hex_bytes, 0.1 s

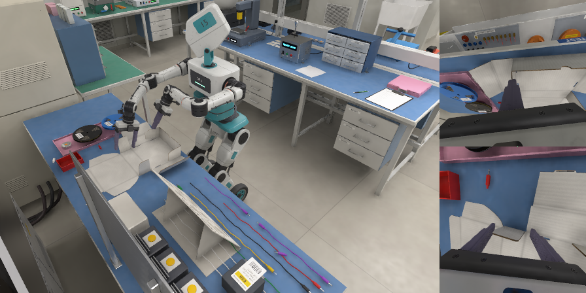R -578 1075 1356, -26 94 -21, 73 33 60, 99. L -416 1019 1485, -48 85 -23, 63 15 -77, 0. Base. Camera 1909, 0 62 78, 100 0 0

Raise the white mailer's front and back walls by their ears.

8087EF7B57F57F880048C80780083C800800800FF8800800800
